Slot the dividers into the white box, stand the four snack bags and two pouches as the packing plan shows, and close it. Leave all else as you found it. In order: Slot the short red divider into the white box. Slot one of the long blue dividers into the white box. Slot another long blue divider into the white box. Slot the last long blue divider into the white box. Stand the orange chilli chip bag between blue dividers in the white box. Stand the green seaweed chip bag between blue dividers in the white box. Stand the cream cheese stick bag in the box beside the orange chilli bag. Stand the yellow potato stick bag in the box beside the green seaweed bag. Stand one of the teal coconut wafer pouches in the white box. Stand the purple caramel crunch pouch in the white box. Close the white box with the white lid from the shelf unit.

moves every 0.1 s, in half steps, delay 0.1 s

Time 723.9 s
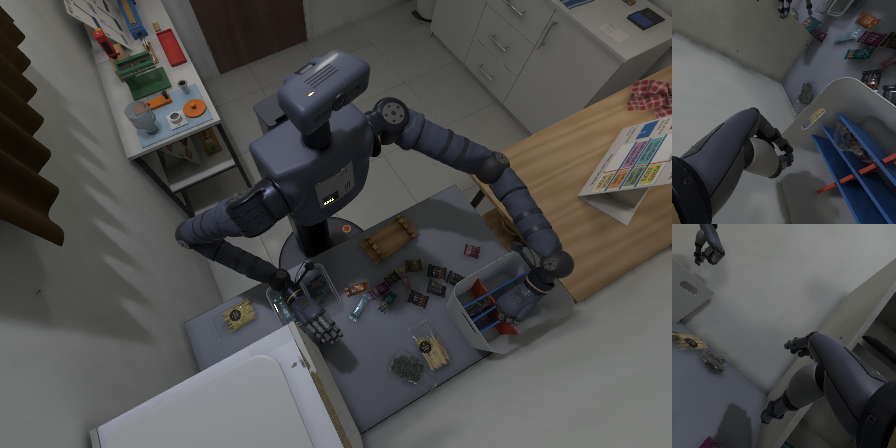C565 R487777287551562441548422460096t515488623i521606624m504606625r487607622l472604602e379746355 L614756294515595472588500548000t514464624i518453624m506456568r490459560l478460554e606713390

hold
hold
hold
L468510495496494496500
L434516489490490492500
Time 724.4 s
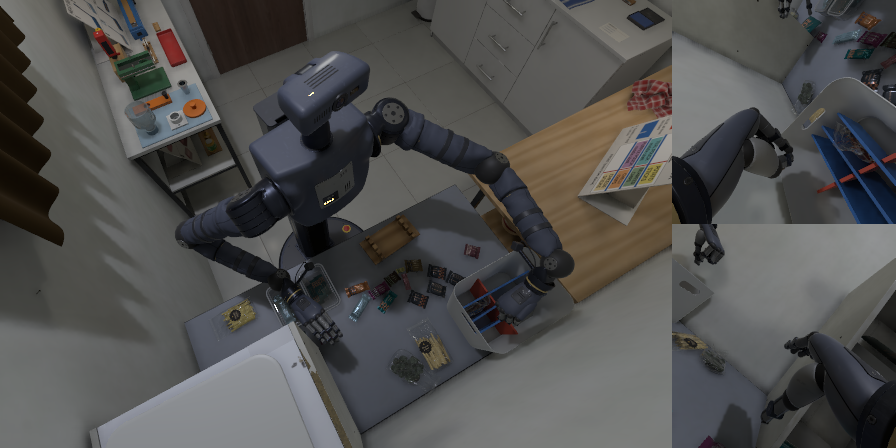C565 R487777287551562441548422460096t515488623i521606624m504606625r487607622l472604602e379746355 L614756294515595472587500549000t514464624i518453624m506456568r490459560l478460554e606713390

L408518488486488488500
L396516484482486486500
L390518482482486486500t501498499i500495501m500500502r500500502l501500501
L394522484482486488500t500501500i499491502m500500504l501501502
L406540486484488490500t501510501i498478503m500500506l501502503
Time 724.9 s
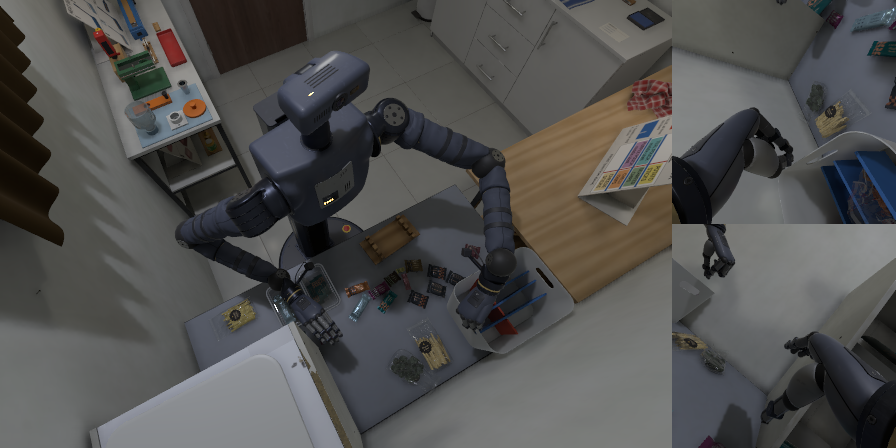C565 R487777287551562441548422460096t515488623i521606624m504606625r487607622l472604602e379746355 L588761289530588462581498559000t514464623i519452624m506456569r490459561l479460555e607718397

L420564488486490492500t500502500i498487501r500500502
L432582489486492492500t501508500i498484500r500500502l500500502
L440586491488492492500t500501500i499498499r500500502
L458566493492494494500t501509500i499491499r500500502
L476540494496496496500t500515500i499486499l500500501
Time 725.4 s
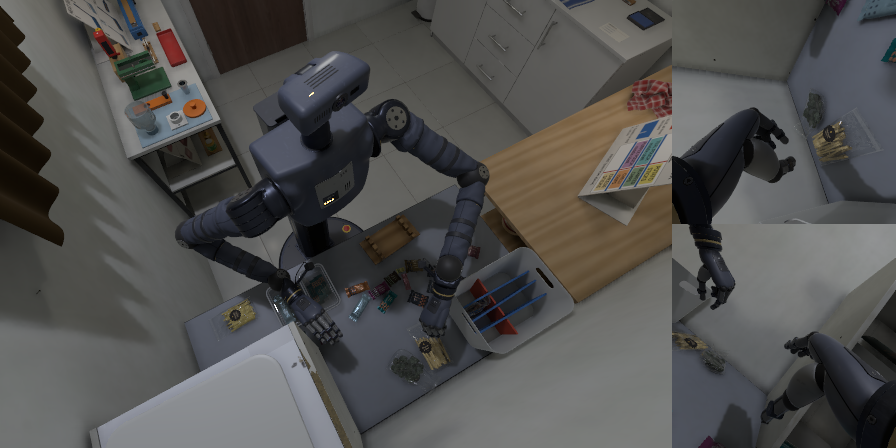C565 R487777287551562441548422460096t515488623i521606624m504606625r487607622l472604602e379746355 L568780286540580455575500566012t514472624i516434626m506456574r490459564l479461558e598735395

L490518498498498498500t500522500i499478499r500501501l500500501
Lt500526500i499475500r500501501
Lt500526500i500475499
Lt501519499i501483498
Li501491498
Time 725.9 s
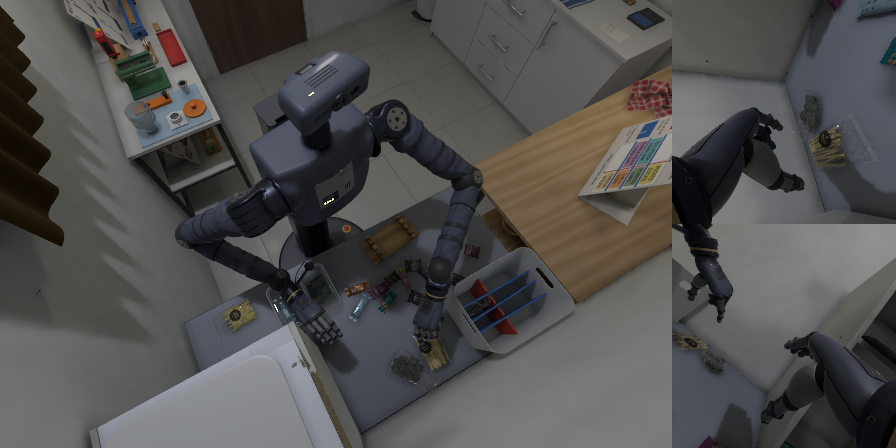C565 R487777287551562441548422460096t515488623i521606624m504606625r487607622l472604602e379746355 L567783286541579455574500567063t514506624i515400625m506456574r490460566l478461559e597737395

Li500498499
hold
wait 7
L502524500
L504550498500502500500
L504572498500504500500
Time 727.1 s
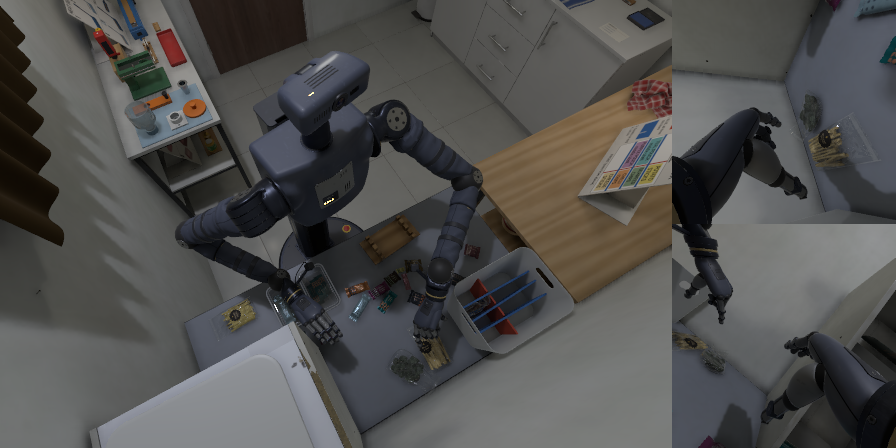C565 R487777287551562441548422460096t515488623i521606624m504606625r487607622l472604602e379746355 L567784286541579455574500567070t515511623i515396624m506456574r490460566l478461559e596738395

L504578498498506500500
L504578500
L504570500500504500500
L502558500
L502548500
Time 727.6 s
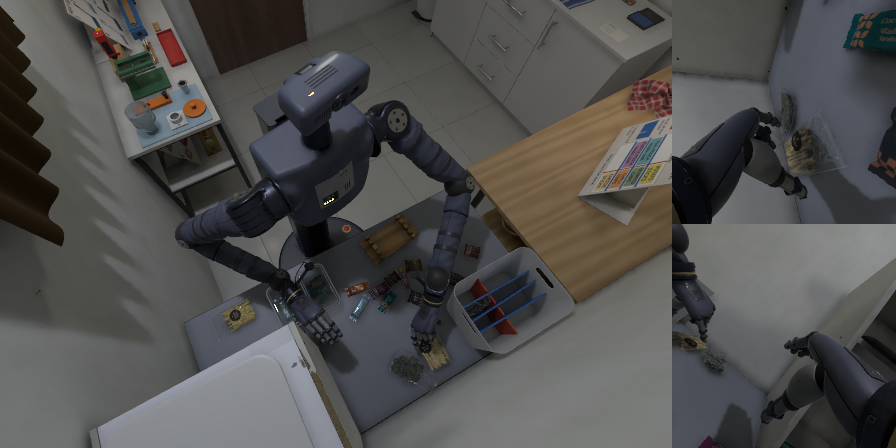C565 R487777287551562441548422460096t515488623i521606624m504606625r487607622l472604602e379746355 L568806285539579453577500564070t515511623i515396624m506456574r490460566l478461559e591744394

L500538500
L500526500
L500516500
L500510502
hold
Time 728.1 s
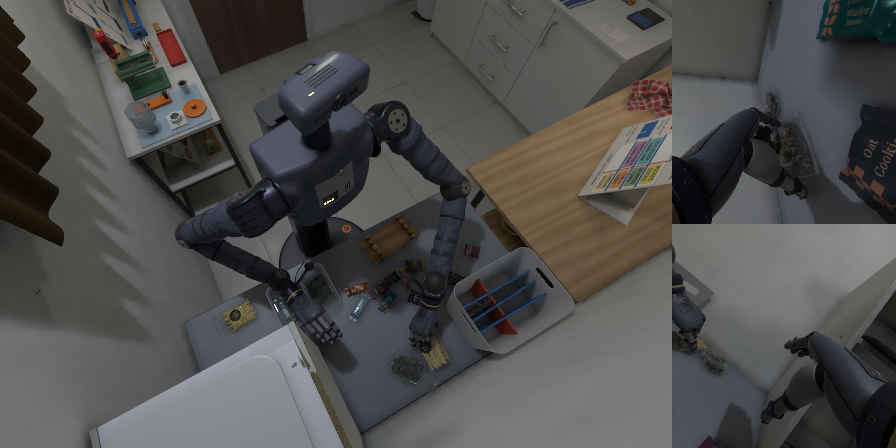C565 R487777287551562441548422460096t515488623i521606624m504606625r487607622l472604602e379746355 L569813285539579453577500564070t515511623i515396624m506456574r490460566l478461559e589745393

hold
L500500500t500492501i500509502
Lt500485501i500518502
Lt500486500
Lt500488500i500512500
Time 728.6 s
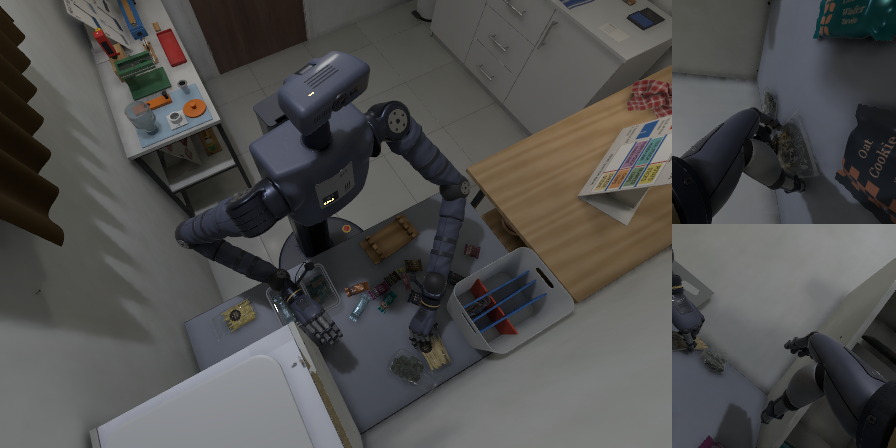C565 R487777287551562441548422460096t515488623i521606624m504606625r487607622l472604602e379746355 L569814285539579453577500564051t515499624i515410626m506456574r490460566l478461559e589746393

Lt500488500i500509500
Lt500493500i500505500m500500499
Lt500488500i501510500m500500497r500500497l501499498
Lt500484499i501515499
Lt501485499i501515499m500500497r500500497l501499497
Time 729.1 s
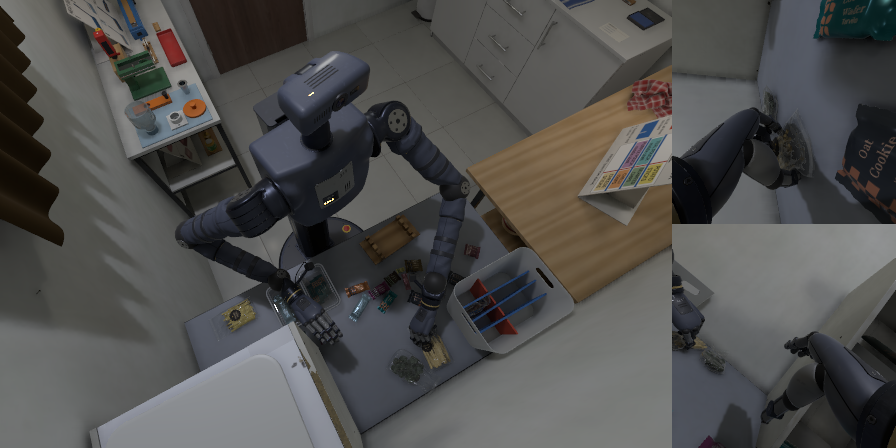C565 R487777287551562441548422460096t515488623i521606624m504606625r487607622l472604602e379746355 L569814285539579453577500564036t515488624i515419626m507456572r490460564l479461558e589746393

Lt501486498i501514498m500500497r500500497
Lt501487498i501513498m500500497r500500497l500500498
Lt501488498i501511498m500500497r500500497l500500498
Lt500490498i500509498m500500497r500500497l500500498
Lt500491498i501508498m500500497l500499498
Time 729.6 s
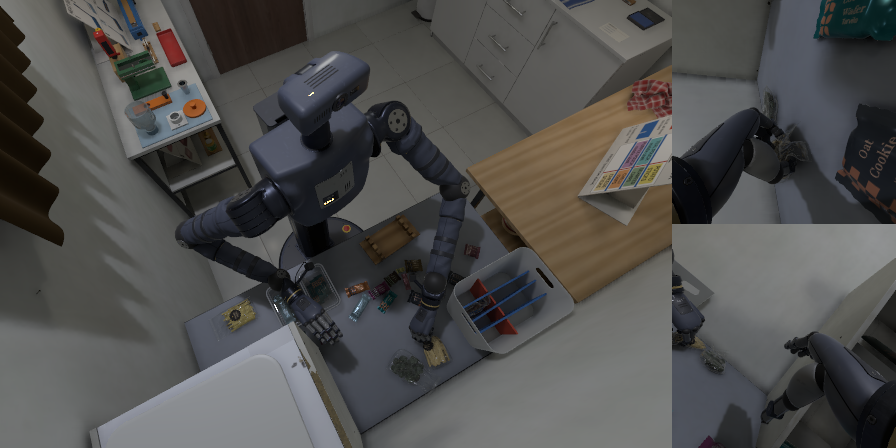C565 R487777287551562441548422460096t515488623i521606624m504606625r487607622l472604602e379746355 L569814285539579453577500564009t516470623i517437624m507456568r490460560l479460555e589746393

Lt500493499i501507499m500500497r500499497l500499498
Lt500494499i501506499m500500497l500499498
Lt500495499i500505499m500499498l500499498
Lt500494499i500505499m500499498r499499499
Lt500494499i500505499
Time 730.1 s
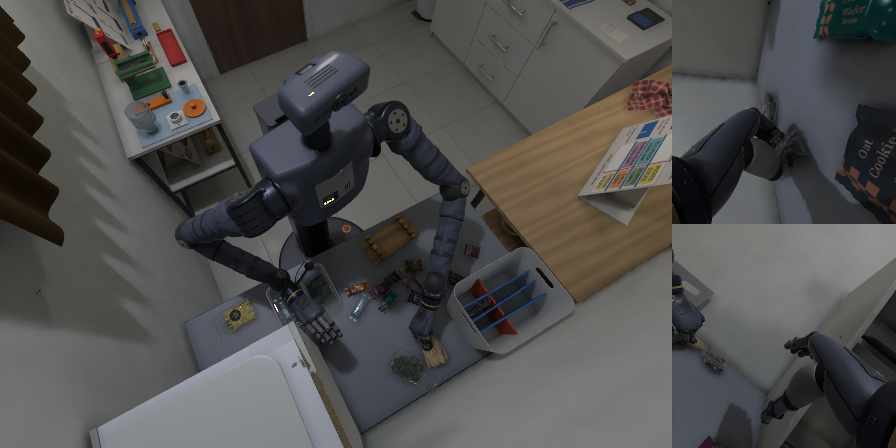C565 R487777287551562441548422460096t515488623i521606624m504606625r487607622l472604602e379746355 L569814285539579453577500564000t516464622i517444622m507455563r490459557l478459552e589746393

Lt500494499i500505499r499498499
Lt500494499i501506499
L500498500t500494498i501506498
L500494500t500493498i501507498
L500488500t500492498i501507498
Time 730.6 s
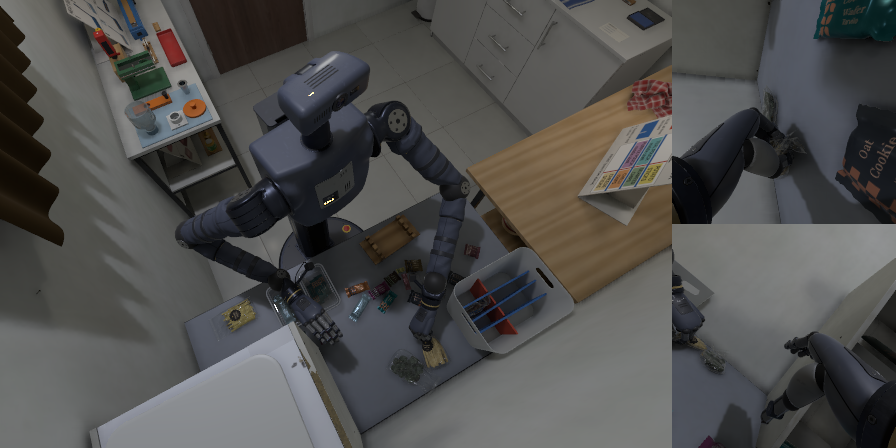C565 R487777287551562441548422460096t515488623i521606624m504606625r487607622l472604602e379746355 L569813285539579453577500564000t516462622i517446623m507455562r490457556l478458551e589746393

L500480500
L502468498i501508498
L502452498t501492497
L502436496i501508497e524470502
L502424494t501492498i501507497
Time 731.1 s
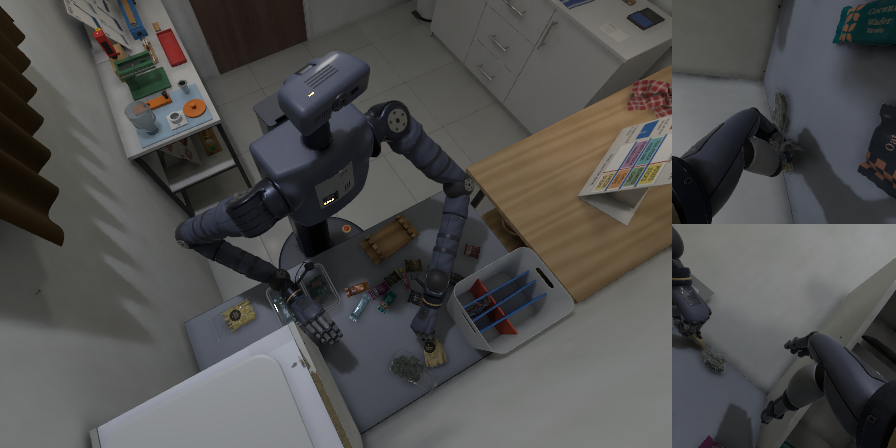C565 R487777287551562441548422460096t515488623i521606624m504606625r487607622l472604602e379746355 L569805285539579453577500564000t515459622i517448624m507455562r490457556l478458551e592743394

L504412494
L504402494
L506396496502502502500i501507498
L506394496504502504500
L508390496508504506500t501492497
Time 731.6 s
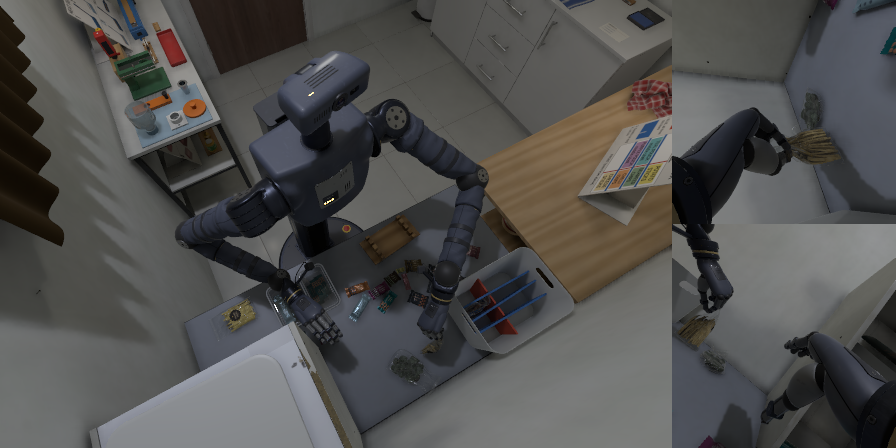C565 R487777287551562441548422460096t515488623i521606624m504606625r487607622l472604602e379745355 L570777283538580453578500563000t515458622i517448624m507455562r490457556l478458551e600729393

L510390500510504506500t502491497i502509496
L514392504514506508500
L516396508518508512500t501501502i500500502m500501512r501503510l501503508
L524400514520508514500t500500502i499499502
L528408519520508514500t500499501i499502500
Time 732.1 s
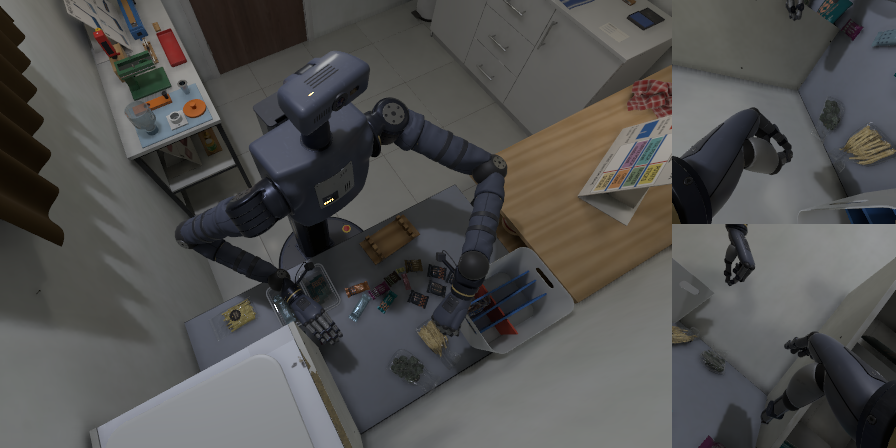C565 R487777287551562441548422460096t515488623i521606624m504606625r487607622l472604602e379745355 L573751285529587461581499559000t515459624i517447626m507456568r490459561l479461555e605715390

L530426523518508512500i501505498
L518462516512504508500t501495498i501505498m500500499r499499499l500499499
Lt501496499i500499500l500499499
Li500499500m500500499r499500500l500499500
L500500498500500500500t501494499m500500501r500500501l500500501
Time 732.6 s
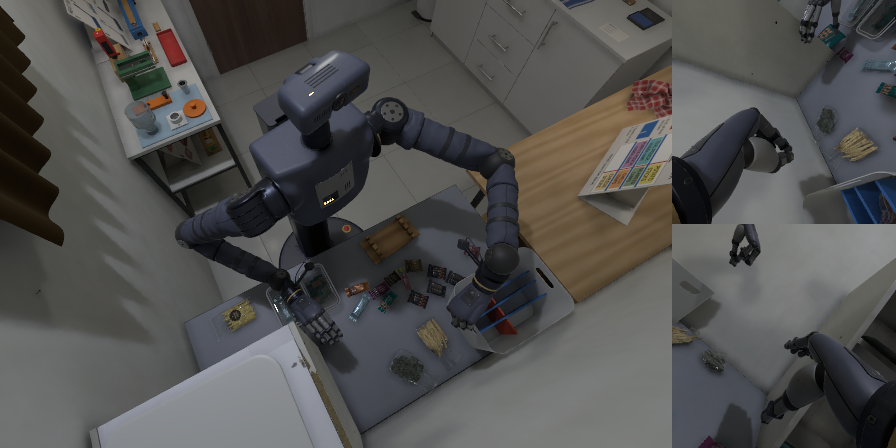C565 R487777287551562441548422460096t515488623i521606624m504606625r487607622l472604602e379745355 L577739289522593470583498555000t514462625i517451625m507456573r490459565l479461558e607707389

Lt501496499i500499500
Li500498500
hold
hold
hold
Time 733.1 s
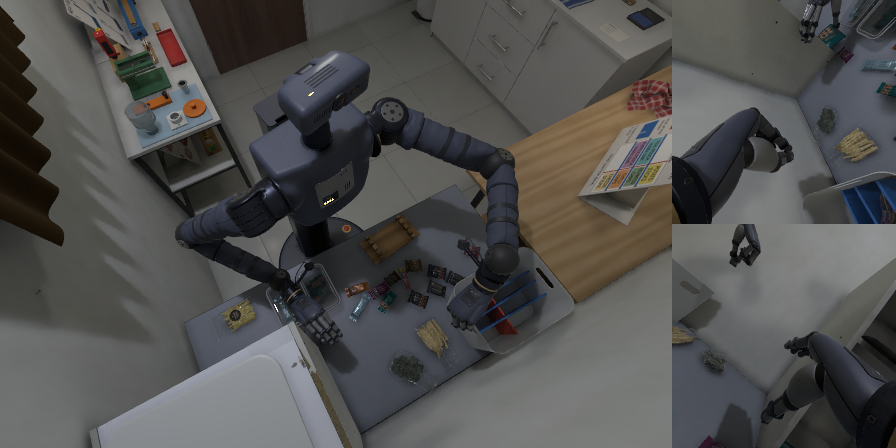C565 R487777287551562441548422460096t515488623i521606624m504606625r487607622l472604602e379745355 L577739289522593470583499555000t514461625i517450625m507456574r490459566l478461559e607707389

hold
hold
hold
Lt500497499
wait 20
L485496474498494500500
L473498449498488498500
L465510433498486498500
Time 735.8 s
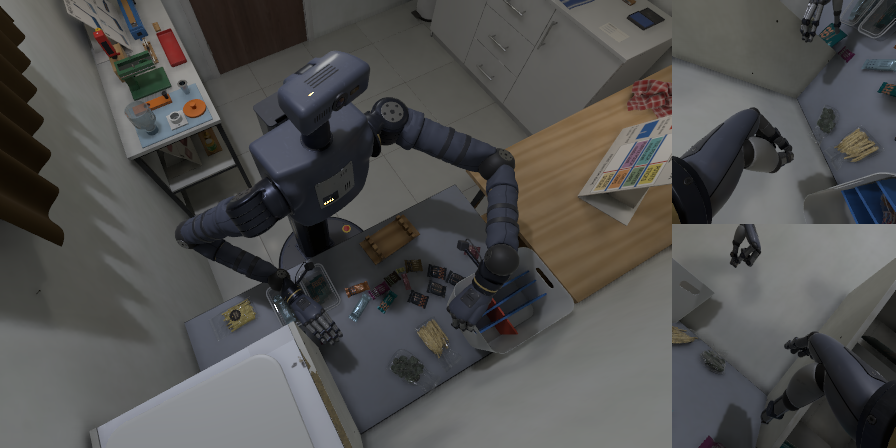C565 R487777287551562441548422460096t515488623i521606624m504606625r487607622l472604602e379745355 L577739287522593470582499557000t514461625i517450625m507456574r490459566l478461559e606707387

L465528431496484498500
L467556439496486498500
L473576449496488498500i500498500
L477590454496488498500t500499499i499496501
L477598454496490498500i499495501e463540467
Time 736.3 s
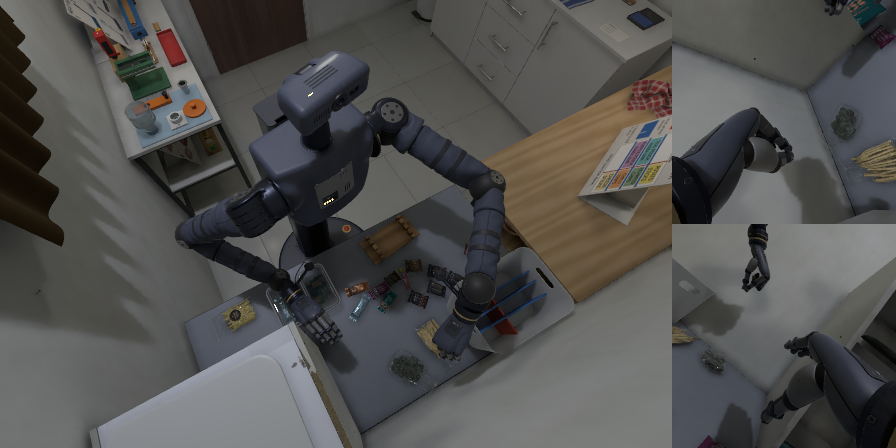C565 R487777287551562441548422460096t515488623i521606624m504606625r487607622l472604602e379745355 L568752269528592471574499568000t514461625i518450625m507456574r490459566l478461559e596714371

L475602454496490498500t501509500i498484502
L475600454496490498500t500502500i499493501
L475600454496490498500t501509500i499488500
L477594456496490498500t500499500i499496500
L481570466496492498500t500508500i498487500
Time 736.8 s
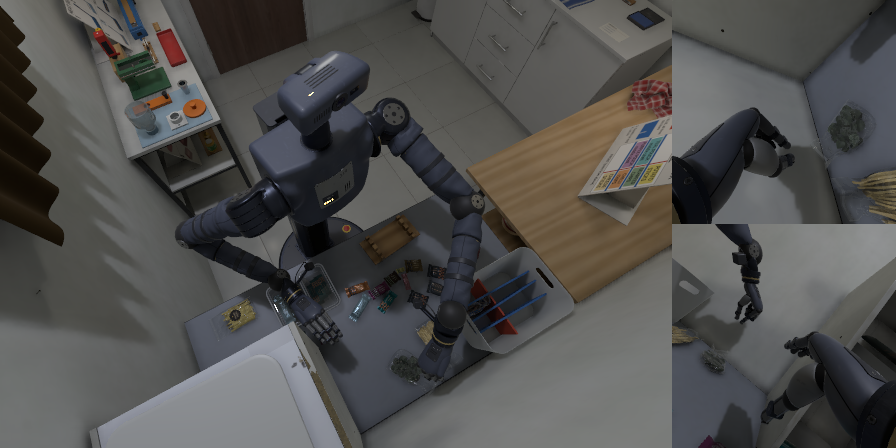C565 R487777287551562441548422460096t515488623i521606624m504606625r487607622l472604602e379745355 L561778256532591472567500574004t515468625i516441627m507456574r490459566l478461559e582725361

L490542480498494498500t500514500i499485499
L496520492t500522500i500479499
Lt500526500i500476499
Lt500525500i500475499
Lt500522499i500479498
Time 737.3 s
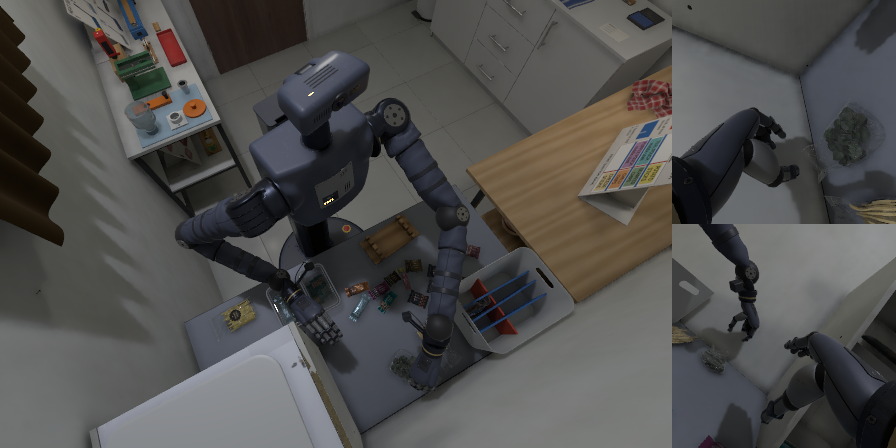C565 R487777287551562441548422460096t515488623i521606624m504606625r487607622l472604602e379745355 L559786252533590472564500577037t515488625i515417626m507456574r490459566l478461559e578728359

Lt501514498
hold
hold
L502520500
L504540500500498500500t499498501i500502501
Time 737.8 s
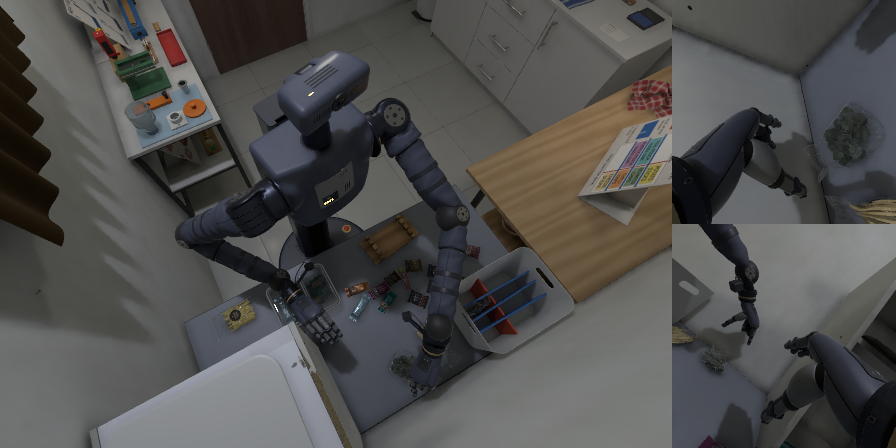C565 R487777287551562441548422460096t515488623i521606624m504606625r487607622l472604602e379745355 L559786252533590472564500577070t515511623i515396624m507456574r490459566l478461559e578728359

L504556500
L504562500500498500500t500497501i500503501
L504566500500496500500
L504562500
L504554500t500494501i500505501m500500499
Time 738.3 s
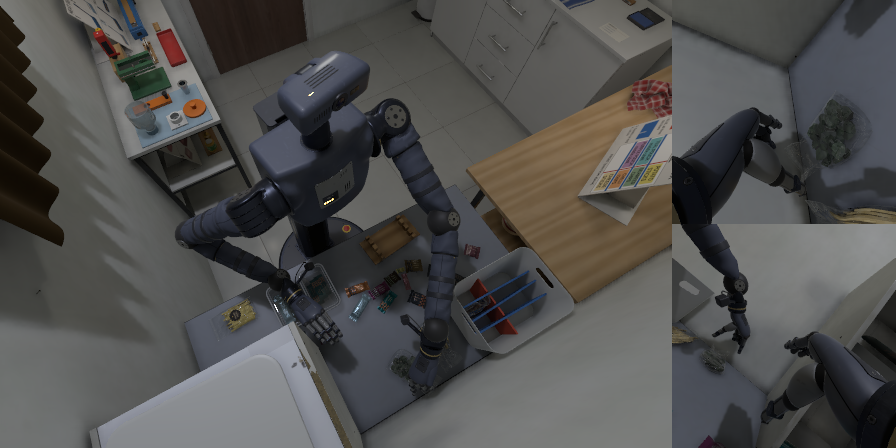C565 R487777287551562441548422460096t515488623i521606624m504606625r487607622l472604602e379745355 L560802252534590473562500578065t515508624i515399625m507456574r490459566l478461559e570735357

L502546500498498500500t500499500i500501500m499500500
L500538500t500496501i500503501
L502530500t500503499i500497499
L500520500
L500512500
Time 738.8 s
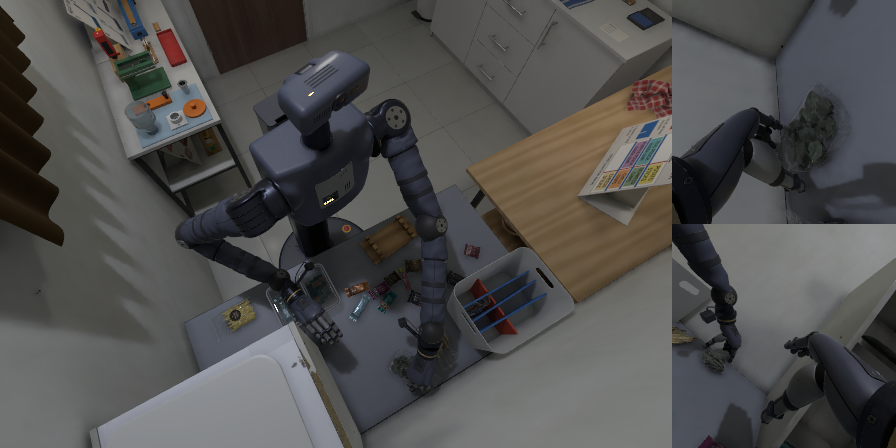C565 R487777287551562441548422460096t515488623i521606624m504606625r487607622l472604602e379745355 L561813252534590473562500579061t515505625i515402626m506456574r490459566l478461559e563738356

Lt500501500i500497499
hold
hold
Lt500490500i500503499
Lt500488500i500506499
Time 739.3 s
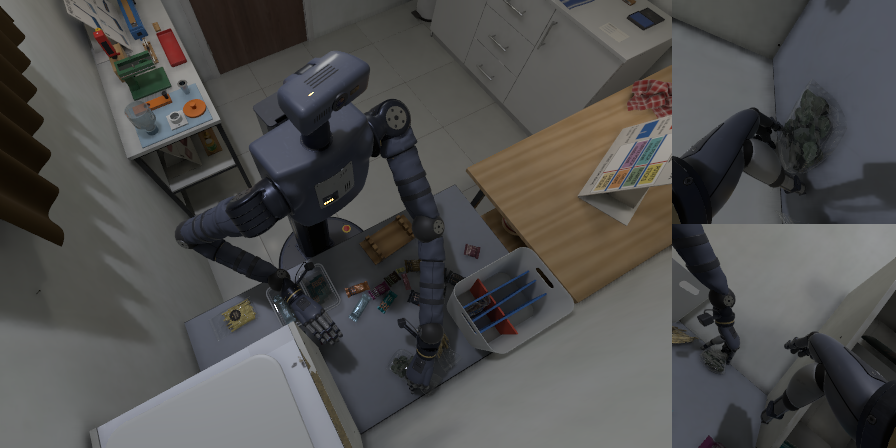C565 R487777287551562441548422460096t515488623i521606624m504606625r487607622l472604602e379745355 L561814252534590473562500579062t515507624i515403626m506456574r490459566l478461559e562738355

Lt500489500
Lt500490500i500508499
Lt500489500i500511500
Lt500489500i500512500
Lt501498500i500503500
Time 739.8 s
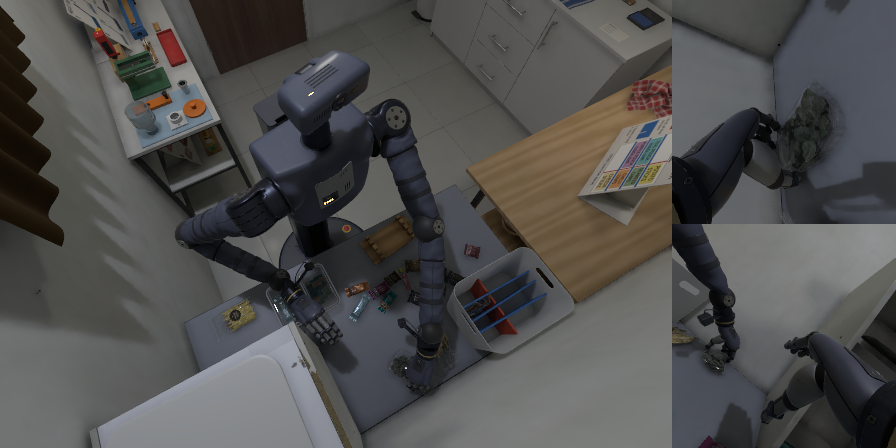C565 R487777287551562441548422460096t515488623i521606624m504606625r487607622l472604602e379745355 L561814252534590473562500579041t514492625i515415625m506456574r490459566l478461559e562738355

L500502500t501492499i500508499m501500498r500500498l501500499
Lt502486498i501513498m501500497r500500497l501500497
Lt501485498i501514498
Lt502485498i502513498m500500497r500500497
Lt501488498i501510498m500500497r500500497l501500498
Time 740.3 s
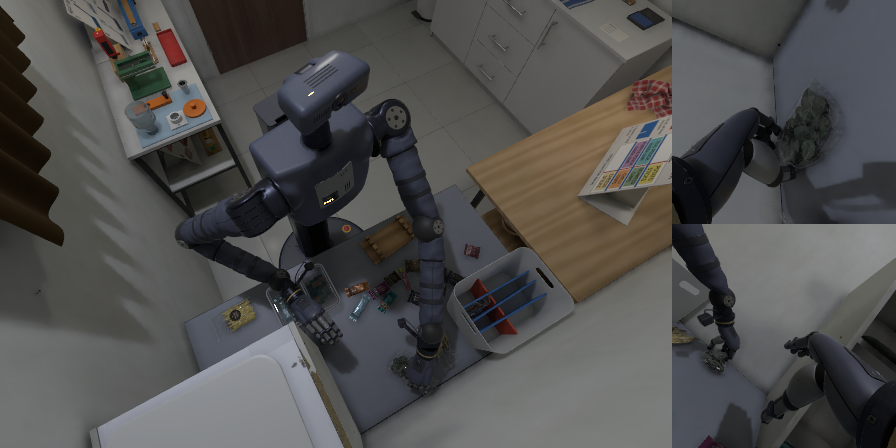C565 R487777287551562441548422460096t515488623i521606624m504606625r487607622l472604602e379745355 L561814252534590473562500579021t515479623i516429624m507456571r490460563l479461557e562738355

Lt502490499i501509499m500500497l500500498
Lt501492499i500507499m500500497r500500497l500500498
Lt501493499i500506499m500500497l500500498
Lt501492499i500506499m500500497r500499497l500499498
Lt501492498i501506499m500500497l500499498
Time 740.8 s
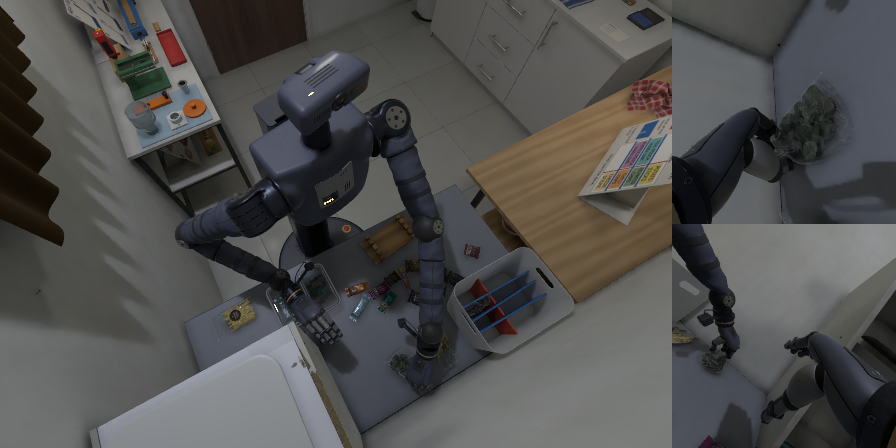C565 R487777287551562441548422460096t515488623i521606624m504606625r487607622l472604602e379745355 L561814252534590473562500579005t515468622i516440623m507456567r490460559l479461554e562738355

Li501506499r500499498
Lt501493499i501506499m500499498r500499499l500499499
Lt500498500i500502500r500499499l500499499
L500498500t500502501i499498501r500499499
L500496500t500501501i499499501m500500501r500499500
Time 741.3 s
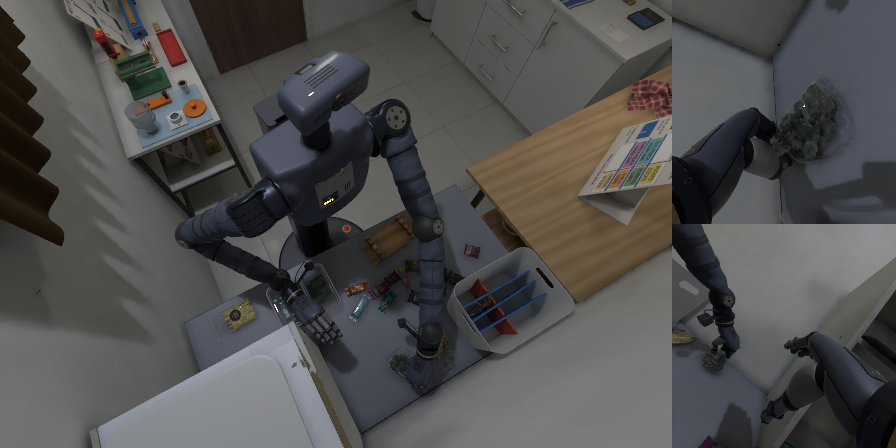C565 R487777287551562441548422460096t515488623i521606624m504606625r487607622l472604602e379745355 L561814252534590473562500579000t516463622i517444623m507455563r490458557l478459551e562738355

L500490502l501500501
L498482502m500500502r500500501e522490504
L494474504t500497500i500503500
L492466506
L488458510t500497499
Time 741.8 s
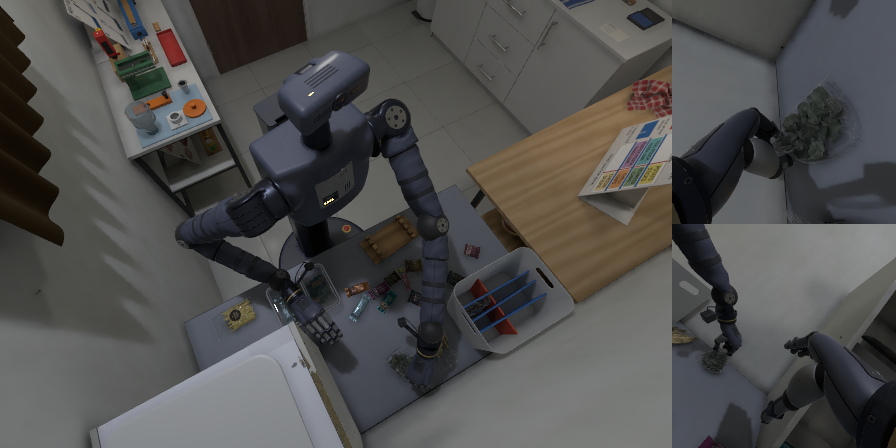C565 R487777287551562441548422460096t515488623i521606624m504606625r487607622l472604602e379745355 L560810252534590473562500579001t515465623i516442624m507455564r490458557l479459552e566736356

L486452512t500497499i500503499
L482448516t500497499
L478442516i500503499
L474436519
L474436521502502500500
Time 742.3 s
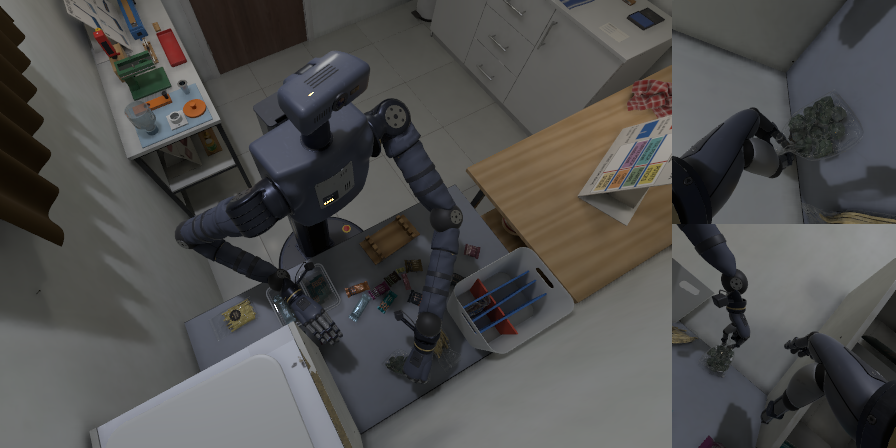C565 R487777287551562441548422460096t515488623i521606624m504606625r487607622l472604602e379745355 L556797256534590472562501579000t515463623i516444624m507455565r490458557l479459552e576733361

L476434522502504500500t500497499i500503499
L480428522502504500500t501495499i501504499e532470507
L486422520500506502500t501494498i501505498m500500499r499499499e532466507
L496418518500508502500t501493498i501506498l500500499e532462507
L506414518502508500500t501492497i501508497e532456509
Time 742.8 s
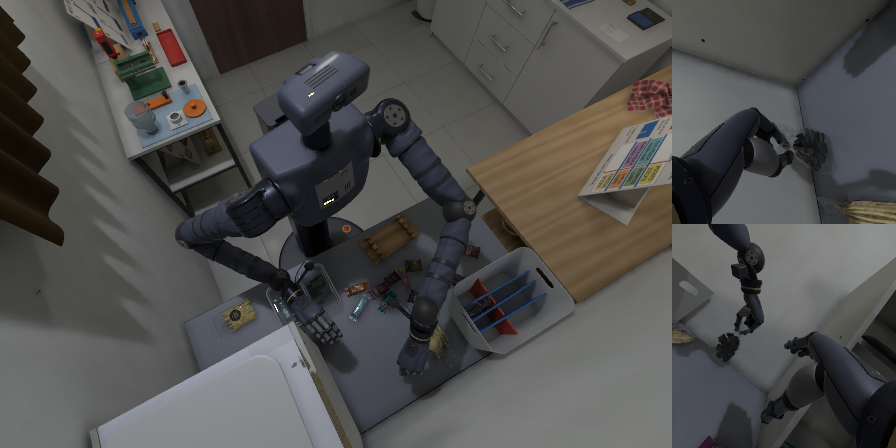C565 R487777287551562441548422460096t515488623i521606624m504606625r487607622l472604602e379746355 L550778262533590472564500577000t516461623i517445624m507455565r490458557l479459552e584727364

L514412518502510500500t501491497i501509497m500500499e532454509
L524410518502512502500r500500499e534452513
L532410519502512502500e534452517
L538412521502512500500
L544416521502514500500i502510496
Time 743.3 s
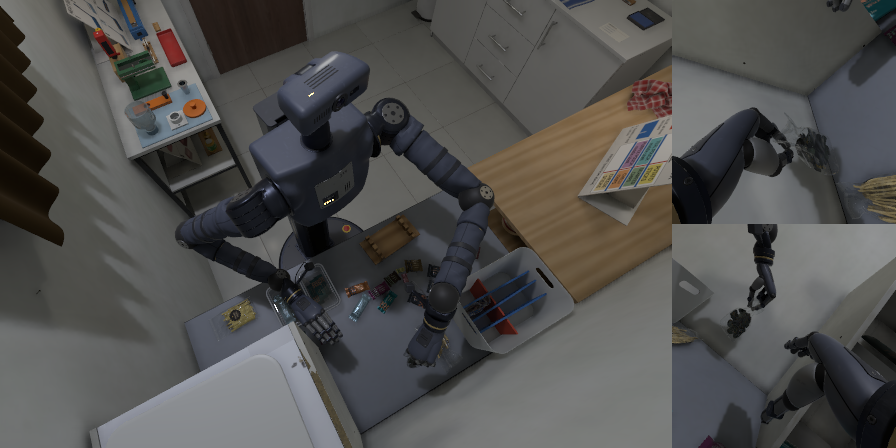C565 R487777287551562441548422460096t515488623i521606624m504606625r487607622l472604602e379746355 L556752267530590469572500569000t516460622i516446624m507455563r490457556l478459551e595713369

L550424523502512502500t501492497
L557432527502512502500
L565444531502512502500t500494498i501508497
L571454533500510500500t500498500i500504499m500500499
L577464534500510500500t500499500i500502499
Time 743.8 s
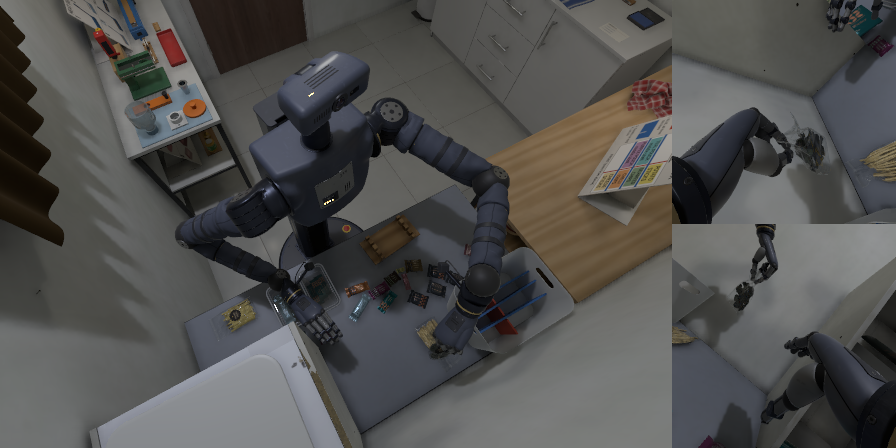C565 R487777287551562441548422460096t515488623i521606624m504606625r487607622l472604602e379746355 L569735273526591467579500561000t516459622i517446624m507455563r490457556l478459551e601706375

L583472538502510500500m500500501r500500501
L587478540502510502500l500500501e521488542
L589484542502508502500i500503500e519490542
L589488540500508500500m500500501r500500501e515496536
L585492540502508500500e511498530
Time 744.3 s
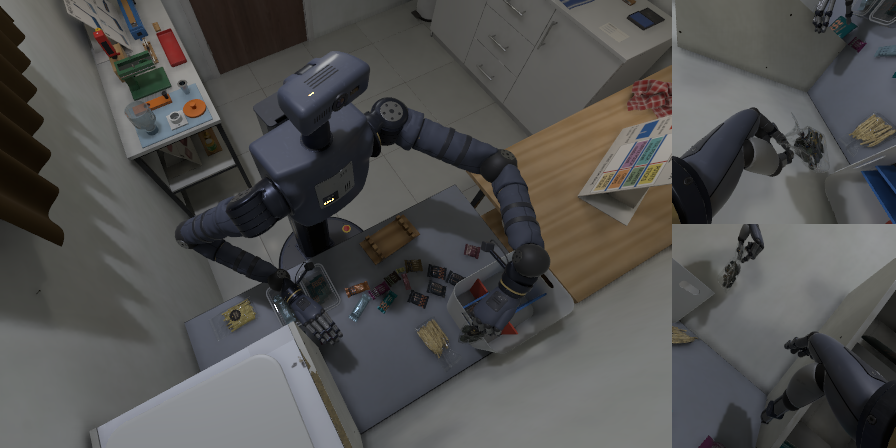C565 R487777287551562441548422460096t515488623i521606624m504606625r487607622l472604602e379745355 L591728284522591465584500554000t516460623i516445624m507455564r490457557l478459552e607703387

L577494536502508500500t500497500e508494524
L569494531502506500500m500500501
L552494523500504500500i501504498l501500501
L538494519500504500500t500496499
L524498514
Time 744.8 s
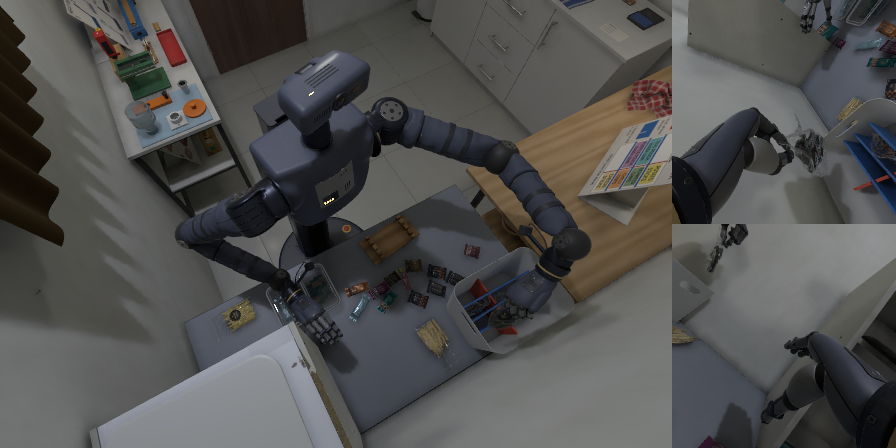C565 R487777287551562441548422460096t515488623i521606624m504606625r487607622l472604602e379745355 L610726293519591464588501548000t516461624i516446625m507455565r490457558l478459552e609703392

L514498506
L508500502i500504499
hold
hold
hold
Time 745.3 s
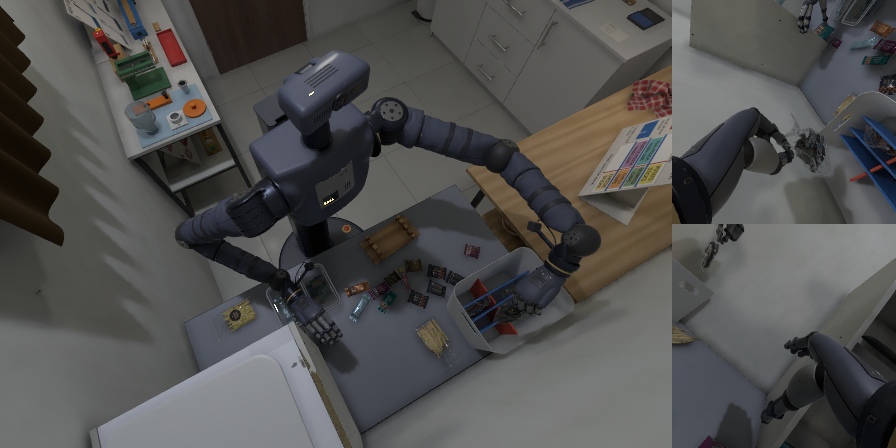C565 R487777287551562441548422460096t515488623i521606624m504606625r487607622l472604602e379745355 L614726294519591464588500547000t516460624i516446625m507455565r490457558l479459553e609702393

hold
hold
hold
hold
hold
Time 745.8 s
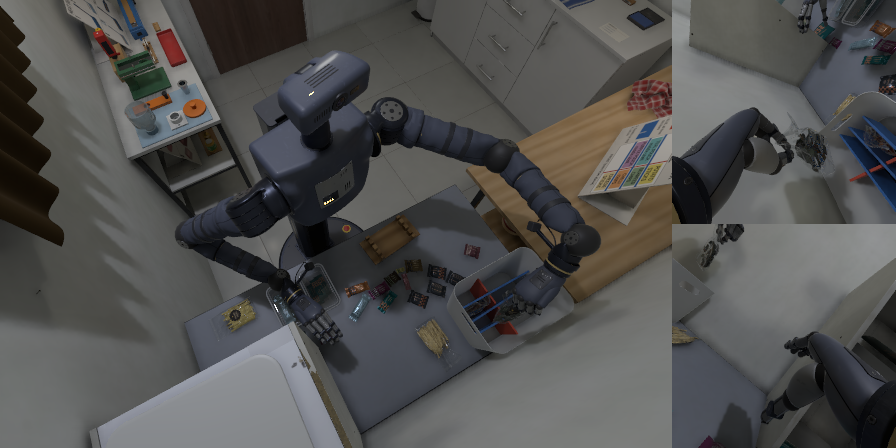C565 R487777287551562441548422460096t515488623i521606624m504606625r487607622l472604602e379745355 L614726294519591464588500547000t516460624i516446625m507455565r490457558l479459553e609702393

hold
hold
hold
hold
hold
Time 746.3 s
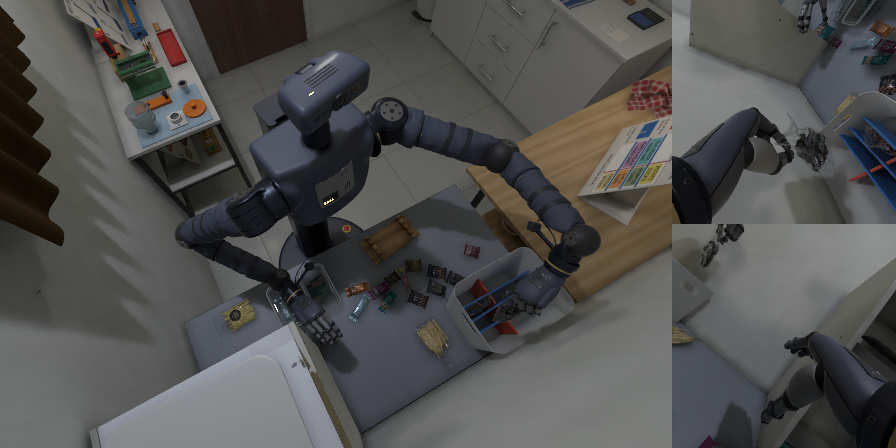C565 R487777287551562441548422460096t515488623i521606624m504606625r487607622l472604602e379745355 L614726294519591464588500547000t516460624i516446625m507455565r490457558l479459553e609702393

hold
hold
L498510504500496500500
L498526506498490500500
L496542508496484502500
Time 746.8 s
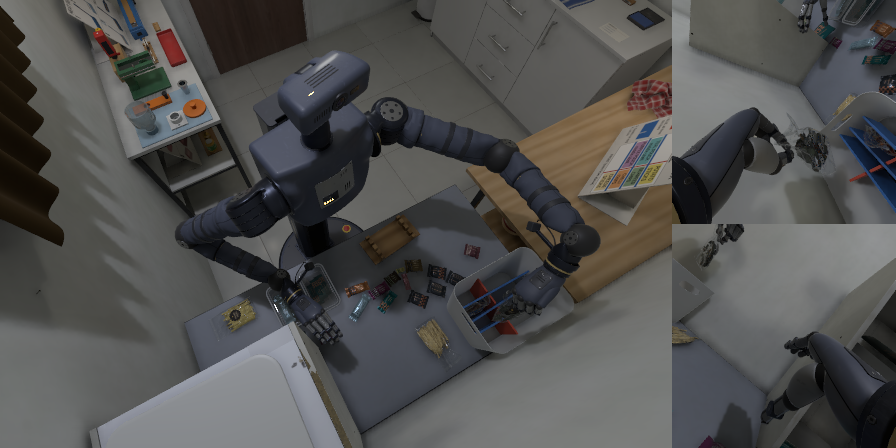C565 R487777287551562441548422460096t515488623i521606624m504606625r487607622l472604602e379745355 L614727295519591464588500548000t516460624i516446625m507455565r490457558l479459553e609703394

L496554512494480502500
L496564512492478502500
L496570512494478502500e503528544
L496566510496482502500
L496558508496486502500
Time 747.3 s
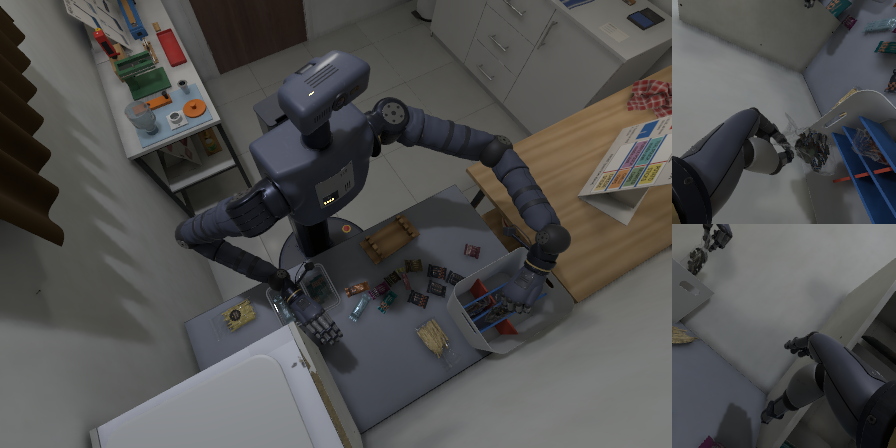C565 R487777287551562441548422460096t515488623i521606624m504606625r487607622l472604602e379746355 L613744298525590464576505564000t516460624i516446625m507455565r490457558l479459553e610712406

L498548504
L500540502498496500500
L502534500
L502530500
L502528500
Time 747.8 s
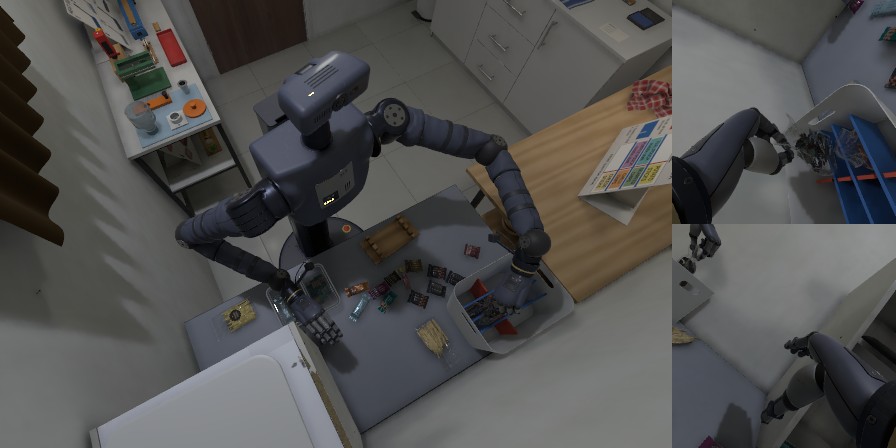C565 R487777287551562441548422460096t515488623i521606624m504606625r487607622l472604602e379745355 L613755298526590464573506569000t516460624i516446625m507455565r490457558l479459553e609716408

L502530498
L502534498
L502536496
L502536494
L500540494
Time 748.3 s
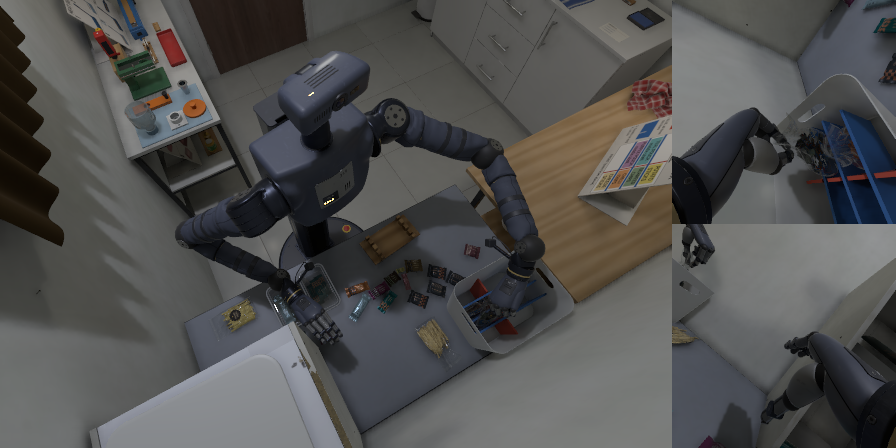C565 R487777287551562441548422460096t515488623i521606624m504606625r487607622l472604602e379745355 L614764298526590464573506568000t516460624i516446625m507455565r490457558l479459553e607721407

L500540494
L502542494
L502540492
L502540494e494512488
L500536494e494510490
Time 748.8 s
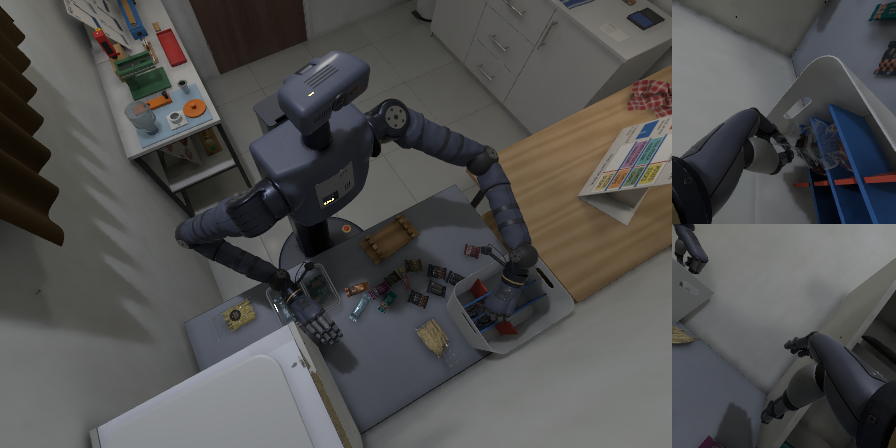C565 R487777287551562441548422460096t515488623i521606624m504606625r487607622l472604602e379746355 L614776296526590464573506568000t516460624i516447625m507455565r490457558l479459553e605726404

L500528496e494510492
L500522498
L500516498i501504499
L500508498t500503500i500497500m499500502r500501502l501501501
Lt499516501i499484501m499501505r500502504l500500503
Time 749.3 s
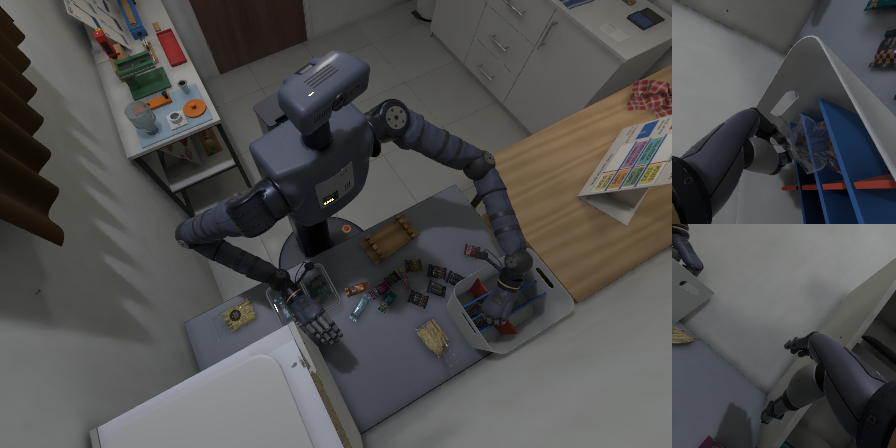C565 R487777287551562441548422460096t515488623i521606624m504606625r487607622l472604602e379745355 L615782295526590464573506568000t516461624i516446625m507455565r490457558l479459553e604728402

L500500500t499525501i498475501m500501508r500502507l500501504
Lt500522500i499478500m500501506
Lr500500504
Lm500500502r500500502l500500502
Lt500502500
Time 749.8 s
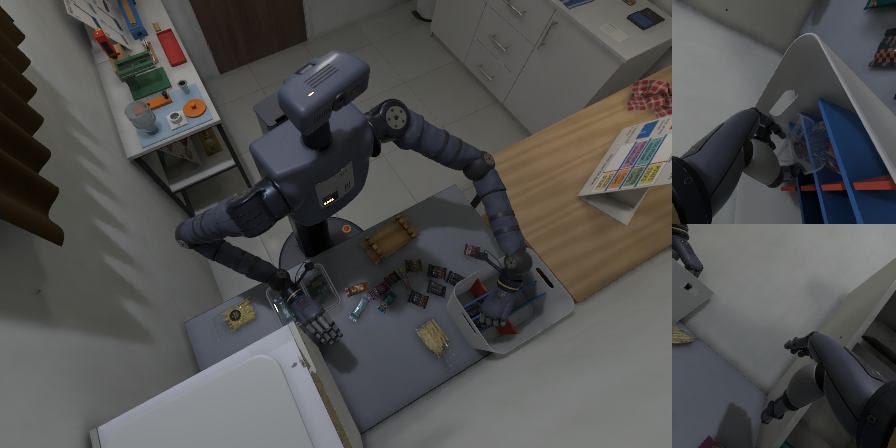C565 R487777287551562441548422460096t515488623i521606624m504606625r487607622l472604602e379745355 L615782295526589464573506568031t515485624i515421625m506456573r490460565l478460557e604728402

hold
Ll500501501
hold
hold
Ll501500501
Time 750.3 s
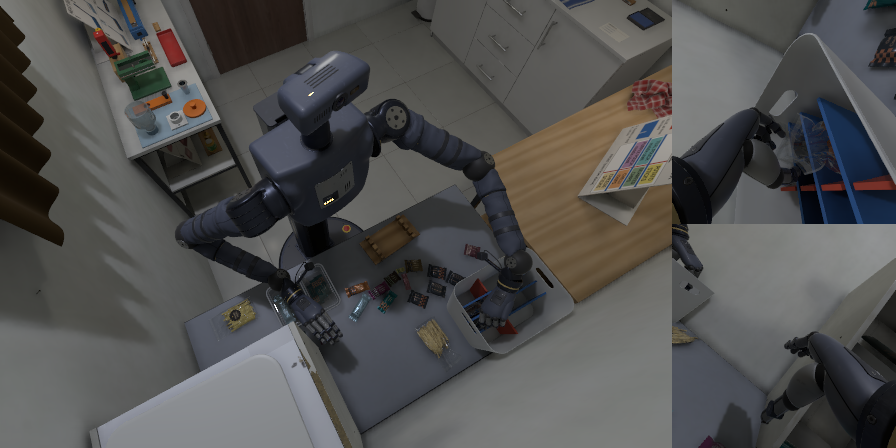C565 R487777287551562441548422460096t515488623i521606624m504606625r487607622l472604602e379745355 L614782295526589464573506568034t515487624i515420625m506456574r490460566l478461559e604728402

hold
L500490500l501500500
L500462500
L500432500
L500410500
